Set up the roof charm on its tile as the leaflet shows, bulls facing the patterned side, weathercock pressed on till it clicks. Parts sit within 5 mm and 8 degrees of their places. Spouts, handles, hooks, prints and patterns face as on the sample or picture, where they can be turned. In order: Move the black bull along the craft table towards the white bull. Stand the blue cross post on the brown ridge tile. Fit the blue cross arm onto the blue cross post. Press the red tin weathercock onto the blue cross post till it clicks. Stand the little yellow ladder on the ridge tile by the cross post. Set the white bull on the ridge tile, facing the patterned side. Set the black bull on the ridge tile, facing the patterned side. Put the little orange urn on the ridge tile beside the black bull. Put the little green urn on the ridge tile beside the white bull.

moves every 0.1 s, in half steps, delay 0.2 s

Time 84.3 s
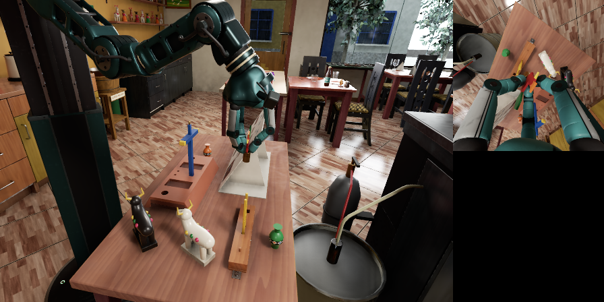C525 R510553369500600500402500519002t500487652i507504651m495503651e437514403

hold
R500498500
hold
R499500503498498501500
R498506510498492505500
R497514521498482510500
R493524538496466515500
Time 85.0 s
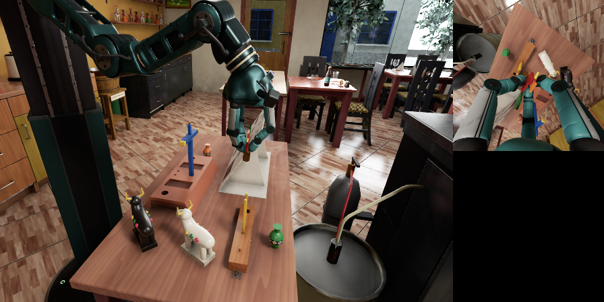C525 R510553369500600500402500519002t500487652i507504651m495503651e437514403

R490534551493454519500
R487538557492444521500
R485538553490440522500
R485536549490438520500
R486534542491438518500
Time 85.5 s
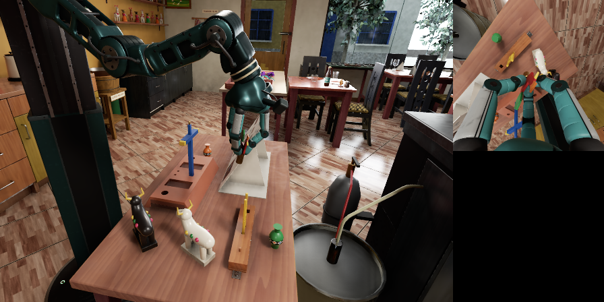C525 R507561381486599491403484480002t500487652i507504651m495503651e439515410

R485532535491438515500
R486532531491438513500
R488530527491438513500
R491528524492436510500
R492526521492436510500
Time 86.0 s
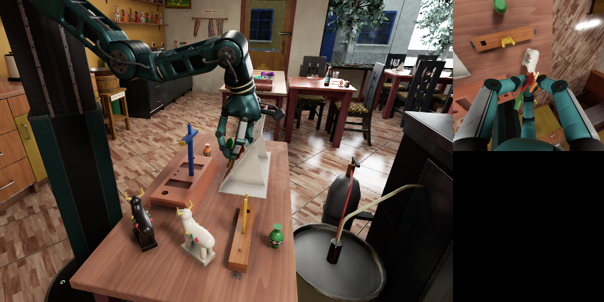C525 R503570391482594471433467434002t500487652i507504651m495503651e439518417

R492526521491436509500
R496526520493436508500
R495526518494436507500
R497524517494436505500
R498524519493434503500
